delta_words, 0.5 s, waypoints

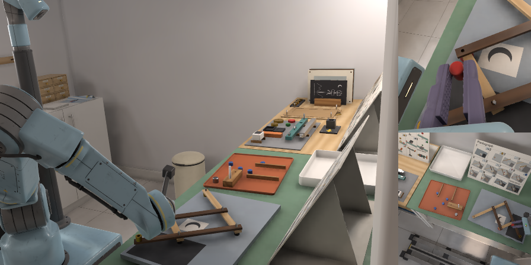R -112 456 883, 6 40 91, 100 0 -6, 14. Base. Camera 559, -2 28 96, 100 7 0

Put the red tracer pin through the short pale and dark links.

R right 1 down 3 away 30 tipleft 1 close 5 B500500500
